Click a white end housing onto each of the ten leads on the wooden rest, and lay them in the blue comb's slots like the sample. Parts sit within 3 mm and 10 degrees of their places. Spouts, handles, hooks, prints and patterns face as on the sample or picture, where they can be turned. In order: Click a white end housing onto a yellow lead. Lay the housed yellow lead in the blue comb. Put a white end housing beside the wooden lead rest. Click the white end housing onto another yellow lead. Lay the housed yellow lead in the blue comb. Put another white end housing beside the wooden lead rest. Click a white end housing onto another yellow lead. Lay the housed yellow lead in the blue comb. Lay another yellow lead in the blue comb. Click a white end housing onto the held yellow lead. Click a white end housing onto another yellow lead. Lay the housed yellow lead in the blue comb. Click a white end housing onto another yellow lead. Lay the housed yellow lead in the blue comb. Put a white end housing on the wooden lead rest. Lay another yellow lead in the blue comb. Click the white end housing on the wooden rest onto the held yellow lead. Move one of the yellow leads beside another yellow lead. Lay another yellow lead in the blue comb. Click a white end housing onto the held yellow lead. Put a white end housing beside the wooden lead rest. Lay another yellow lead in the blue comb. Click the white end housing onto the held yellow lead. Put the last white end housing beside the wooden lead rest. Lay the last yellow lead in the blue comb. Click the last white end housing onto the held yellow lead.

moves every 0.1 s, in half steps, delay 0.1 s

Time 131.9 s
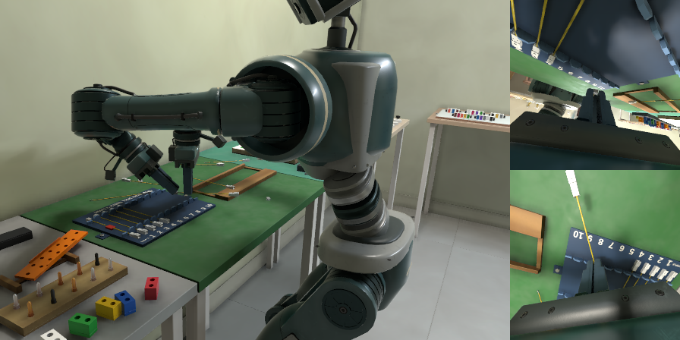C517 R461597508500600500502500400001e502540571 L453594508572570501499500600009e432534439

R486496503 L518500501
hold
R488498501 L514500501
R492500499 L510502501
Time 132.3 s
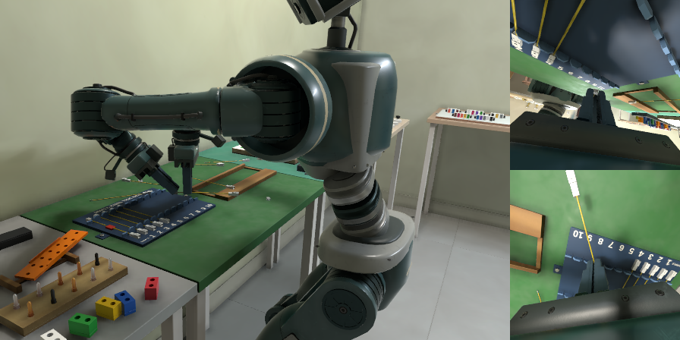C517 R461597509501600500501500400001e502540571 L453594508572570501499500600009e432534439

R498500500500502504500 L506502500500502498500
R504500500500500500500 L502500502
R504500500 L498500502500500502500
R504502498500500500500
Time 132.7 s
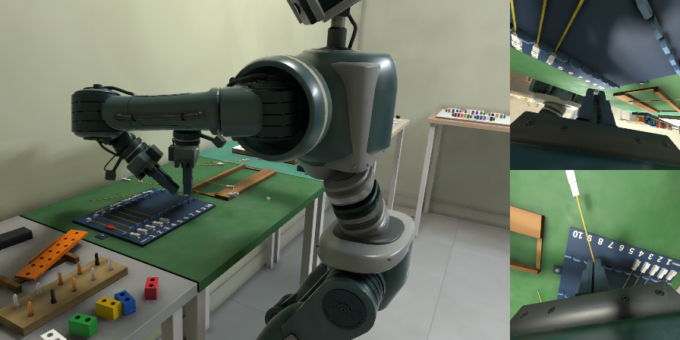C517 R461597509501600500501500400001e502540572 L453594508572569500500500600009e432534439

L494500500
R506500498
hold
hold
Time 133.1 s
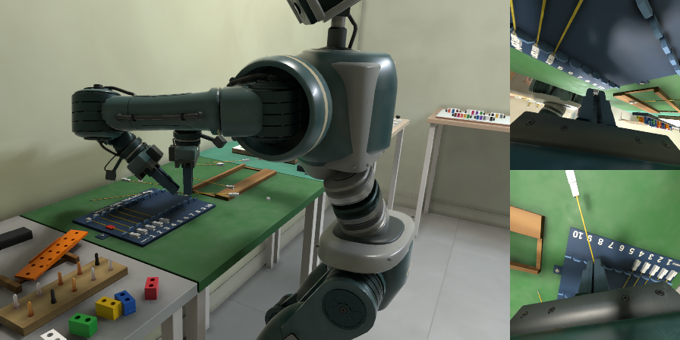C517 R461597509500600500501500400001e502540572 L453594508572569500500500600009e432534439

R504500498
hold
L494500500500500502510
hold
hold
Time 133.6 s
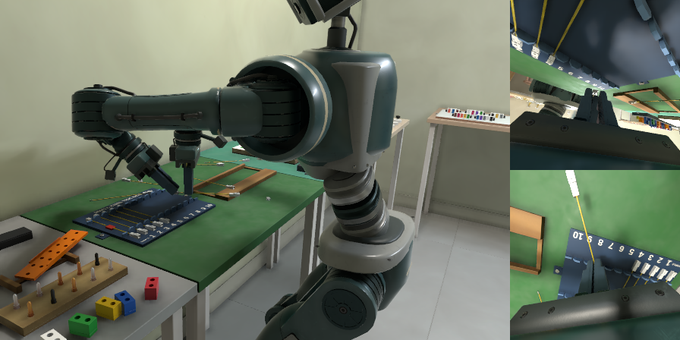C517 R462597508500600500501500400001e502540572 L453594508572570500500500600019e432534439

hold
L498500500
L494500500
L488500501
L474500498500500502500
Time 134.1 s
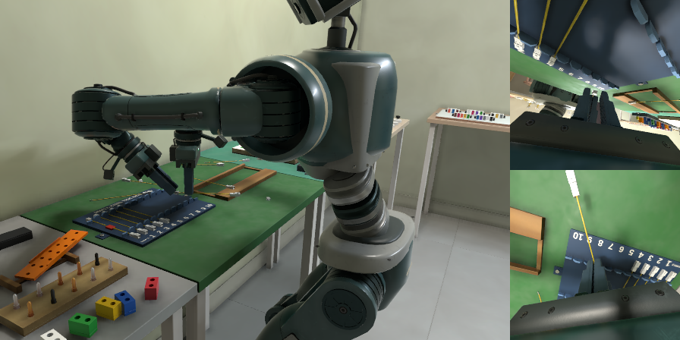C517 R462597508500600500501500400001e502540572 L451594508571570500500500600019e432534440

L461500491500498504500
L458496469501494514500
L460494445500490526500e493460431
Re500502500 L460492419497486538500e498444402
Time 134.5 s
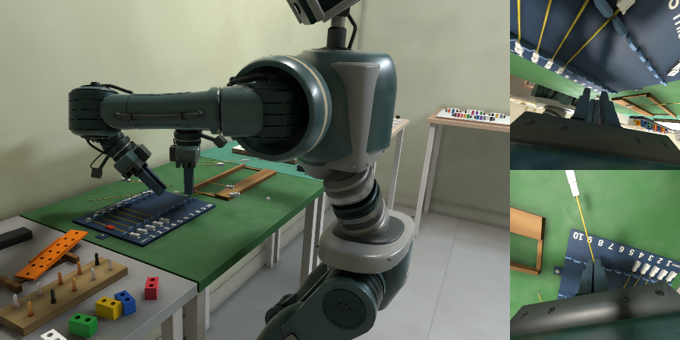C517 R462597508500600500501500400001e502541572 L443594502564577503496500600019e432530433

R498500500500502500500 L461490401496484546500e509440380
R486500499500506500500 L462488391496484550500
R468500498500514500500 L460486389494482552500
R436500495500528500500 L462488391490482549500
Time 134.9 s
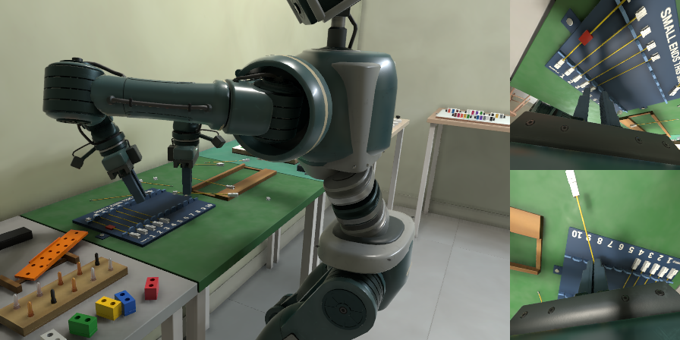C517 R457598508500600499493499400001e501541570 L434591477528596506481500598019e436520407

R408502493500540500500 L464488397490482547500
R394502490500546500500 L470490415491486539500
R390502492500548500500 L477492436492490529500
R404500493500544502500 L485496463493494517500e516494475
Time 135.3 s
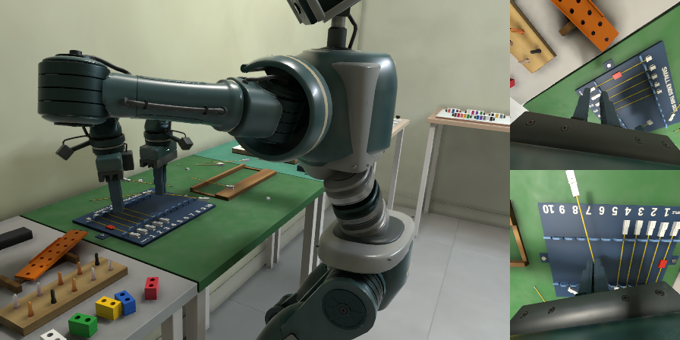C517 R435598507501600499461500408001e494540556 L428589460501600501472499596019e444518389

R430500495502532502500 L493500483
R458500499502518502500 L498500496498500502500
R480500500500508502500
R494500500
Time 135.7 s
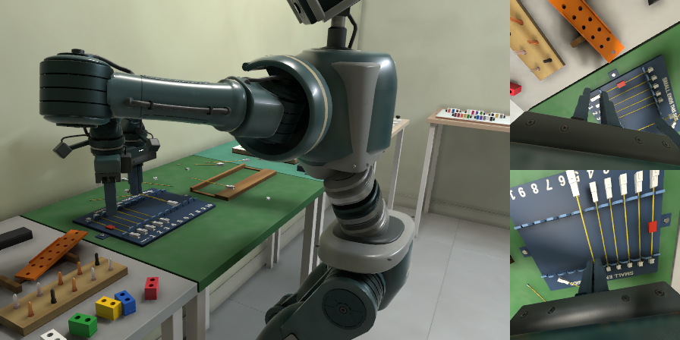C517 R428598506500600500450500413001e491539546 L428589459500600500471500596019e445517388

hold
hold
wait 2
R500504502
R500508502
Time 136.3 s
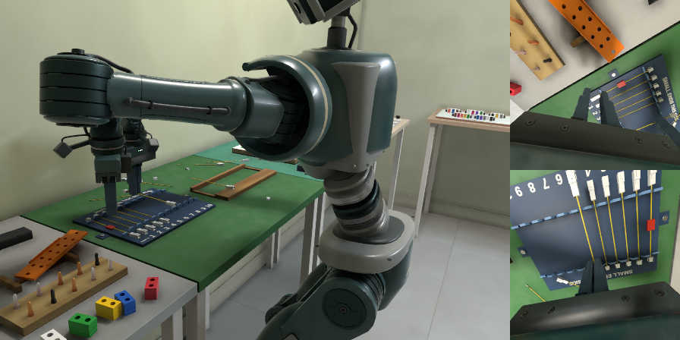C517 R428598506500600500451499413001e491539547 L428589459500600500471500596019e445517388

R500520504
R500530504
R500536502
R500534500
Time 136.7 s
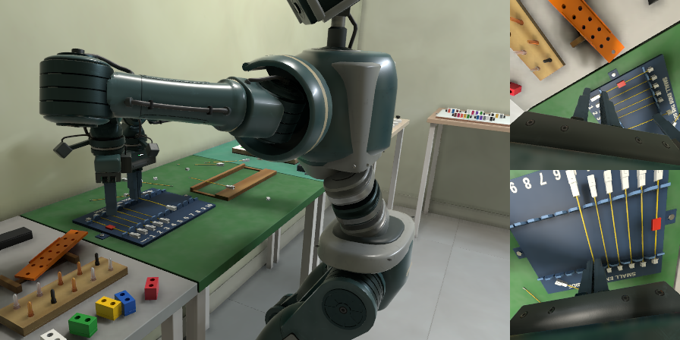C517 R428604507500600500451500413001e492542546 L428589459500600500471500596019e445517388

R500526498
R498514500500500500511
hold
R500502500
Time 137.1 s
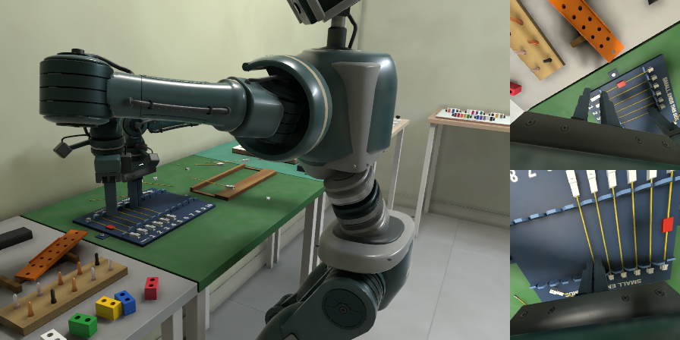C517 R427607507500600500451500413012e492544545 L428589459500600500471500596019e445517388

hold
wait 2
R500498500
R500494500
R500488500
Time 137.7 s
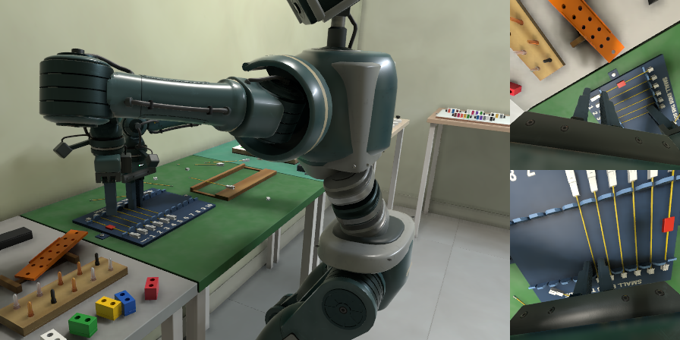C517 R428607507500600500451500413012e492543545 L428589459500600500471500596019e445517388

R500472500
R500458502
R500460506500504498500
R501474512498512496500
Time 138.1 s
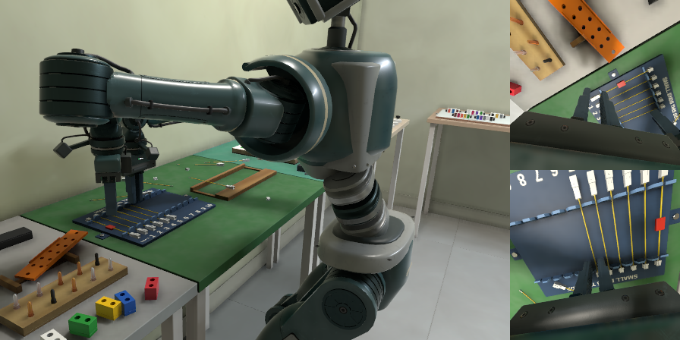C517 R427601507500600500450500413012e491540547 L428589459500600500471500596019e445517388

R500488528493530489500
R500498548489548485500
R499504564483564483500 L500502506
R498504574479574482500 L497502516
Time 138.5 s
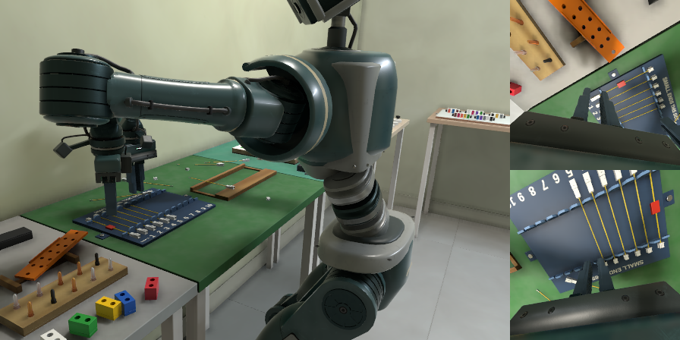C517 R428599514507600493430500429012e492540551 L428589459500600500471500596019e444517389

R500504578475578484500 L493506542
R500504576473576488528 L489510567500500500521
R500504578473578492500 L485514593
R498502578472578496500 L480516607e459494613
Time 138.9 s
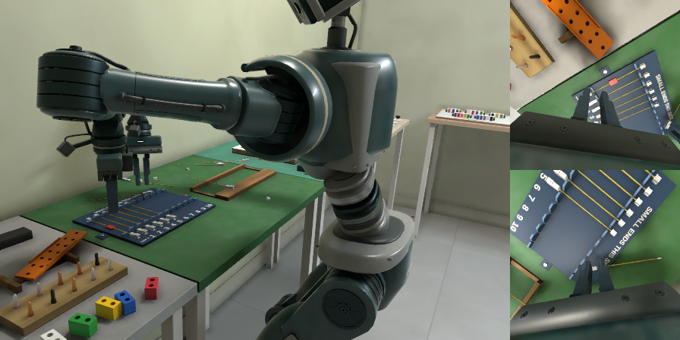C517 R428599530506595470402499478019e499544565 L426591470500600500471500596027e438516402

R500504578472578500500 L479516615e467498620
R500504578470578504500 L479516615e477504619
R500504576471576508500 L481518615
R500502576473578512500 L479516615
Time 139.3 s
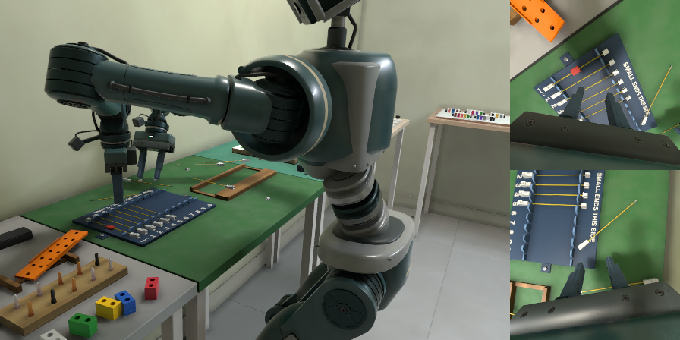C517 R428600549479585453409500541040e514552582 L421595497500600500471501596040e433517427

R500502576477578516500e596540560 L479516615
R500502576479576518500 L479516613500500502500
R499502566483566517500 L480514599
R500502552487554515500 L484512579
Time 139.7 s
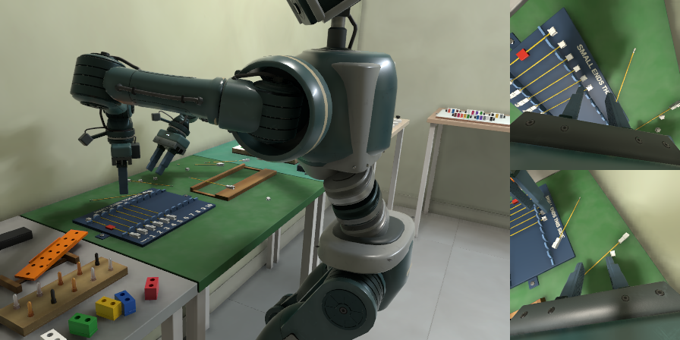C517 R428601563448575459438500579040e533559593 L418598518501600499471501596040e435523451

R500502530493534510500 L488506547502500502500
R499502514498516506500 L494502522
R500500504 L496500506
hold
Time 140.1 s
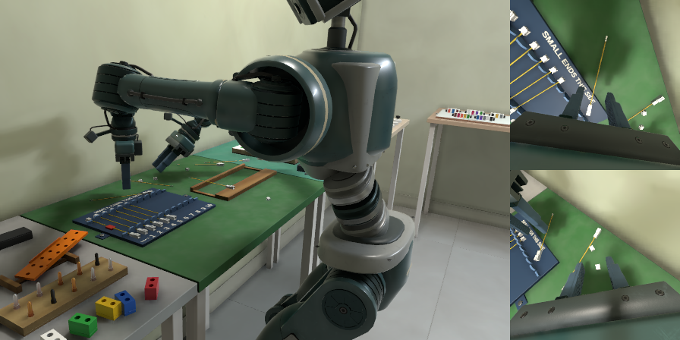C517 R428601569435569469456500590040e538560595 L416599527500600500471500596040e437525457

R500500502
L500500500
hold
hold
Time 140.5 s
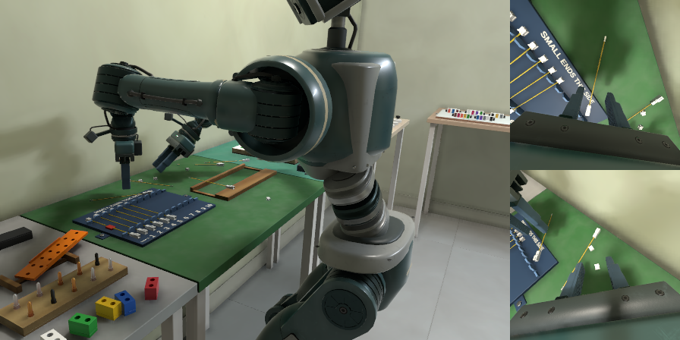C517 R428601569435569469456500590040e538560595 L416599527500600500471500596040e437525457

R498502498500500500478 L494500498
R496506498 L486502495500500498472
R494516500500498500500 L467510487500500496500
R494526500 L449518482502500494500
R496530500 L441528479503500492500
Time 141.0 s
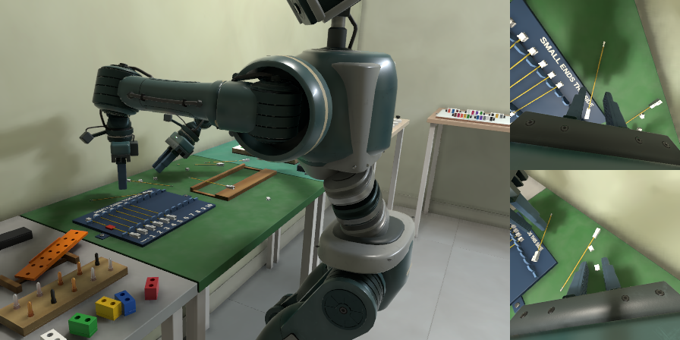C517 R427604569435569468455500590018e537561593 L409601524502600501471500596018e436528457

R498528498 L445538480503498492500
R500520500 L465536487
R500510500500500500482 L483530493500500498500
R500504500 L494516500
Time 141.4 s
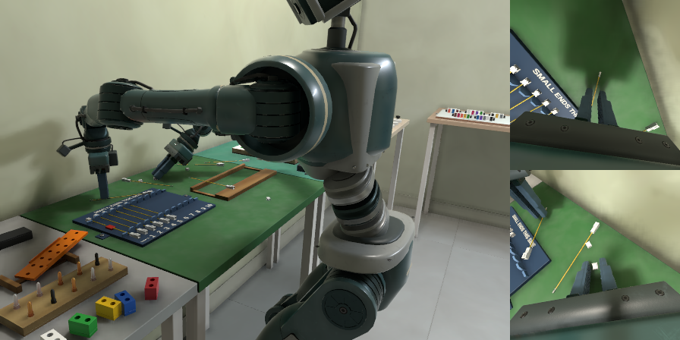C517 R426608569435569468455500590015e537563592 L401608521507600502471500596012e438535459

hold
hold
L498506500500500500489
hold
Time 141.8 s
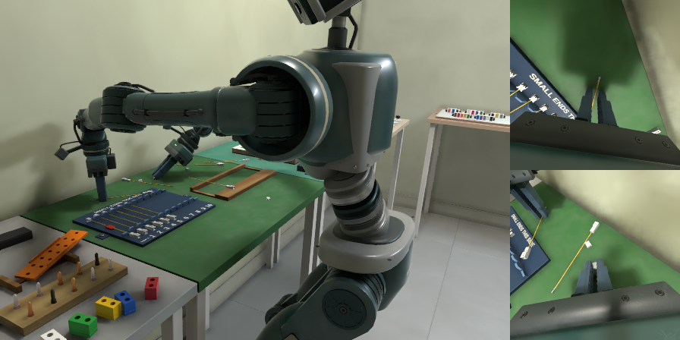C517 R427608569435569468456499590009e537563592 L401608521507600502471500596011e438535460

hold
L500506498
hold
hold
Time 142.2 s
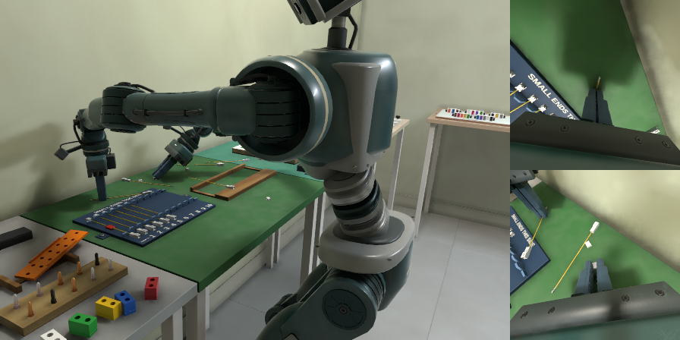C517 R427608569435569468456500590009e537563592 L401608522507600502471500596001e438535460

R500500498
R500490498
R498476500 L500500498e500492502
R498456502 L500482498
R500444500500498500500 L500462498
